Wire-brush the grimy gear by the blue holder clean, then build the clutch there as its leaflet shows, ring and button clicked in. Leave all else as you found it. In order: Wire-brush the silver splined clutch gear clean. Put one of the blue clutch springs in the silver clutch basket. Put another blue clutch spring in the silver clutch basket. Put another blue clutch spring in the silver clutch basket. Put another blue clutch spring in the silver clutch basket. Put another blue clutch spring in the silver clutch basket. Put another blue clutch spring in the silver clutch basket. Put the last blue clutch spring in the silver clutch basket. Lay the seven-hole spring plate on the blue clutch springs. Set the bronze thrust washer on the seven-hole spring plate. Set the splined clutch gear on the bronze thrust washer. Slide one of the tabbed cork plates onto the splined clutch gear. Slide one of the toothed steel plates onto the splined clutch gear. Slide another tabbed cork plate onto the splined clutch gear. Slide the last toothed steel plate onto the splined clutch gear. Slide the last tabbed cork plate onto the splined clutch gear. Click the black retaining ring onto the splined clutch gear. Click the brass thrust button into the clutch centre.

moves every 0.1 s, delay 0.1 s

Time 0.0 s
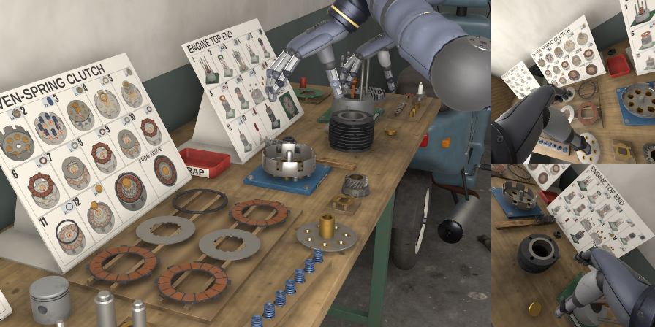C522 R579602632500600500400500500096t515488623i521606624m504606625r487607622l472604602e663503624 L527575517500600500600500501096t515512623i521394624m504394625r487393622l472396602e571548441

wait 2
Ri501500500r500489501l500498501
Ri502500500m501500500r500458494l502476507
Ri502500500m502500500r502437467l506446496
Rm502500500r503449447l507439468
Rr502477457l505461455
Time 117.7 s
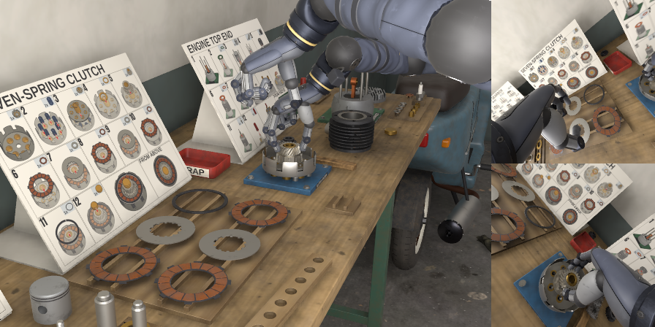C522 R524615559500600498400500508038t514520624i524572626m506574625r490543556l478542551e601581618 L509578501500600500595500468030t516484607i516422608m506456574r490460566l479461559e561533417

Rt500501500i500499500m500499500
Rt500499500i500501500m500501500
Rt500498500i500503500m500503500
Rt500497500i500504500m500504500
Rt500494500i500507500m500507500r500499502l500499501
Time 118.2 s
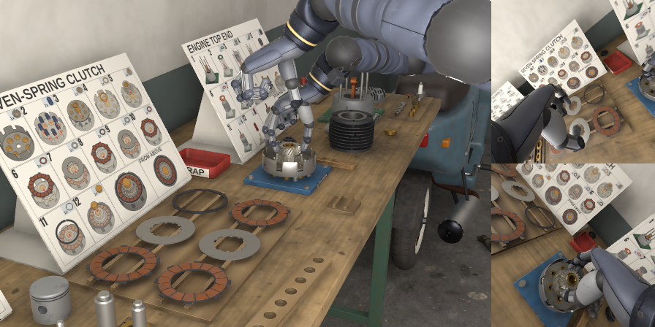C522 R524615559500600498400500508044t514517624i524575626m506576625r490543556l478542551e601581618 L509578501500600500595500468030t516484607i516422608m506456574r490460566l479461559e561533417

Rm500505500r500498504l501498503
Ri499504500r500499503l501498506
Rt501499500r500499506l500500504
Rl500499502
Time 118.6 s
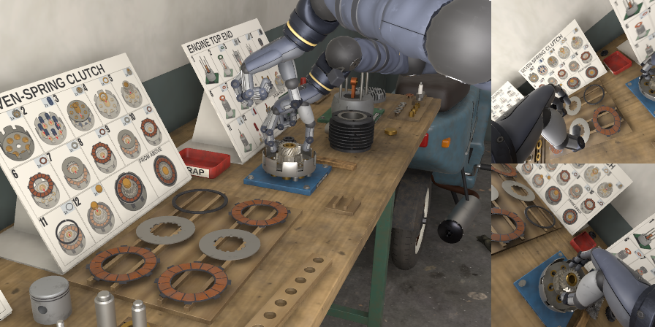C522 R524615559500600498400500508055t514512625i524581626m506582625r490541560l479540555e601581618 L509578501500600500595500468030t516484607i516422608m506456574r490460566l479461559e561533417

R500497500t501501500r500499505l500500502
R500491500t500501500r500500502
R500487500r500500502
R501486500l501500501
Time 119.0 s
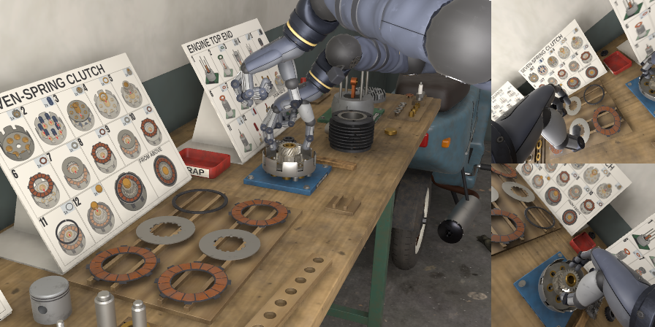C522 R524613559500600498400500508055t515512625i524581626m506582625r490540565l478540558e600580618 L509578501500600500595500468030t516484607i516422608m506456574r490460566l479461559e561533417

R500488500
R500494500l500500501
hold
Rl500499501
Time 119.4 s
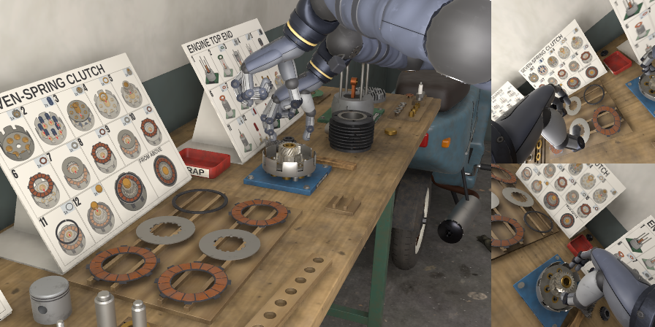C522 R524609558500600498400500508055t515512625i524581626m506582625r490540566l478540559e600578618 L509578501500600500595500468030t516484607i516422608m506456574r490460566l479461559e561533417

hold
Lt500500501i500500501
Lt501504507i499495509
Lt503512514i498484515
Lt499521515i500480514
Lt497522509i501481506
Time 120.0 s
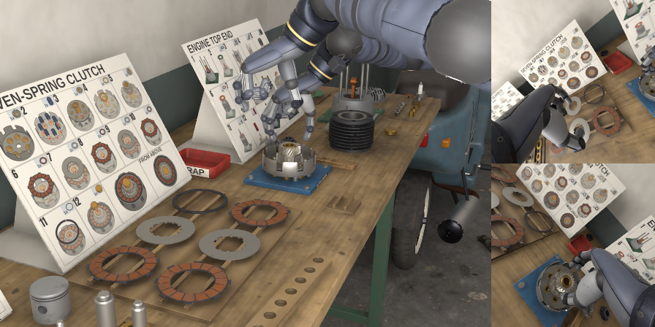C522 R524609559500600498400500508055t515512625i524581626m506582625r490540566l478539559e600578618 L509578501500600500595500468050t518496621i514405623m506456574r490460566l479461559e561533417

Lt498516502
Lt499507499i500495499
Lt500503499
Li500499500
